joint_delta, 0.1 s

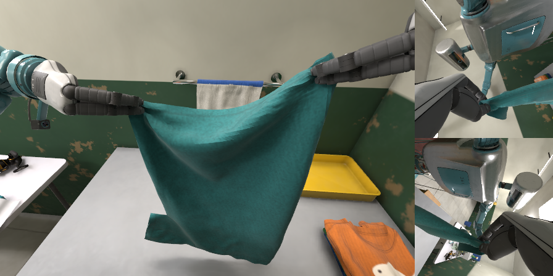R joints 138 55 -105 98 -8 70 52, 407 -124 550, 42 73 -54, -86 51 2, 0, tips 8 44 121, 17 51 124, 4 57 125. L joints 66 59 -31 108 -29 70 67, 402 153 491, 41 -85 -35, 81 51 -29, 0, tips 14 -44 122, 17 -56 125, 4 -53 123. Torso joints 331. Base. Head 6 36. Camera 148 9 623, 81 8 -58, 10 -99 0

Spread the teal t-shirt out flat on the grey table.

R500520488515499485493500t509519491i502486493m501492496 L582486473478457538548500t504480491i503519492m501505497 B500500500 E500500
